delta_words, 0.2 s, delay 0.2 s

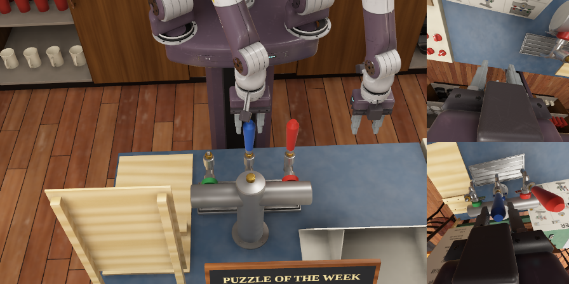R 43 955 851, -1 100 0, 100 1 1, 42. L 349 1009 883, 0 100 1, -100 0 1, 44. Base. Camera 1326, -4 76 64, 100 5 0

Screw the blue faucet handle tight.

R away 1 ccw 12 close 42 L right 0 tipaway 0 B500500500
